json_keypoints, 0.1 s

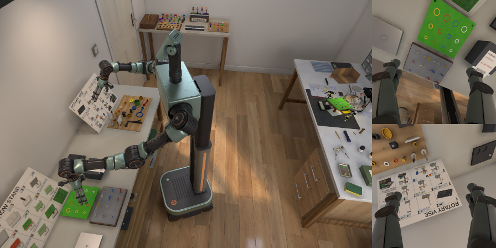R 509 -421 321, 39 -3 -92, 58 78 22, 126, tips 0 -75 146, 12 74 147, -12 74 147. L 657 237 218, 0 0 -100, 0 -100 0, 126, tips 0 75 145, 12 -74 147, -12 -74 147. Base. Camera 271 918 1384, -19 -63 -75, -96 28 0
{"right": {"points": [462.2, -417.4, 431.6, 466.5, -478.0, 305.0, 551.3, -363.5, 337.3], "thumb": [0.0, -74.9, 145.6], "index": [11.5, 73.7, 146.7], "middle": [-11.5, 73.7, 146.7]}, "left": {"points": [656.8, 236.8, 337.6, 656.6, 164.0, 217.5, 656.6, 310.1, 217.8], "thumb": [0.0, 75.2, 145.4], "index": [11.5, -74.1, 146.5], "middle": [-11.5, -74.1, 146.5]}, "base": [0.0, 0.0, 0.000]}

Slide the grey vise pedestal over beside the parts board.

{"right": {"points": [488.3, -414.7, 428.2, 491.2, -468.0, 298.3, 592.5, -373.1, 343.7], "middle": [-11.5, 73.6, 146.8]}, "left": {"points": [656.7, 237.1, 337.5, 656.5, 164.2, 217.4, 656.5, 310.3, 217.6]}}
